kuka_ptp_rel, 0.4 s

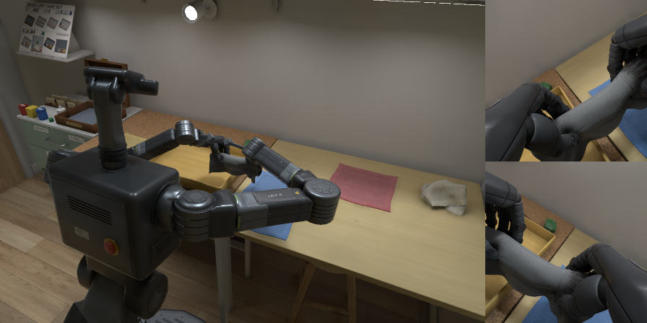R joints 89 50 -84 113 47 -54 70, 562 -121 881, 16 27 -95, 97 14 20, 9, tips 15 32 125, 21 56 125, 4 56 125, -13 51 122, -28 52 109. L joints 64 21 -53 107 29 -80 58, 562 -5 884, 16 -27 -95, -97 14 -20, 14, tips 15 -30 125, 21 -59 126, 4 -59 126, -13 -54 122, -28 -55 109. Torso joints 199. Base. Camera -427 -597 1602, 75 38 -54, 45 -89 -1

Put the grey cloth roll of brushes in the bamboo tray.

R: GRIP(5.5)
L: GRIP(0.0)
SET_base({forward 1.6, left 12.5, turn_left 0.20})
